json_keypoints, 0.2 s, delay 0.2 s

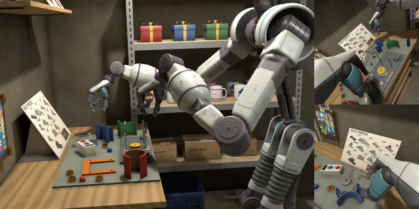R 826 -357 166, -4 36 -93, 99 11 -1, 21, tips 22 29 153, 23 86 154, 9 54 93. L 568 -9 220, 1 0 -100, -90 44 -1, 14, tips 22 -34 153, 23 -83 155, 9 -54 92. Base. Camera 656 1652 623, -7 -97 -22, -100 8 -3
{"right": {"points": [831.6, -400.3, 278.4, 806.2, -359.6, 166.5, 846.6, -355.3, 166.3], "thumb": [21.7, 29.0, 153.1], "index": [22.6, 86.0, 154.4], "middle": [8.6, 54.0, 93.3]}, "left": {"points": [566.4, -9.2, 339.8, 552.1, -1.4, 219.6, 583.1, -16.4, 219.9], "thumb": [21.5, -33.7, 153.0], "index": [22.9, -82.7, 154.9], "middle": [8.5, -54.2, 92.4]}, "base": [0.0, 0.0, 0.000]}

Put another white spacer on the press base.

{"right": {"points": [879.1, -440.8, 217.3, 861.2, -391.1, 108.3, 894.3, -390.0, 108.4], "thumb": [21.8, 36.6, 152.3], "index": [22.8, 81.0, 154.2], "middle": [8.6, 54.0, 91.8]}, "left": {"points": [566.8, -9.4, 339.4, 551.8, -1.9, 219.4, 582.7, -16.9, 219.5], "thumb": [21.4, -33.8, 153.0], "index": [22.8, -82.6, 154.8], "middle": [8.4, -54.5, 92.1]}, "base": [0.0, 0.2, 0.000]}
